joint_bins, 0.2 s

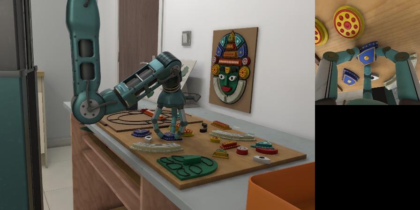R joints -5 -6 130 32 -97 137, 351 80 35, 0 0 -100, -50 -86 0, 45, tips 0 -30 152, 25 14 152, -29 17 153. Torso joints 658. Base. Camera 67 -801 302, 25 95 -18, 97 -25 3

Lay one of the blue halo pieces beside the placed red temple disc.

128 128 128 128 128 128 49 128 130 127 126 127 127 133 125 127 128 128 128 128
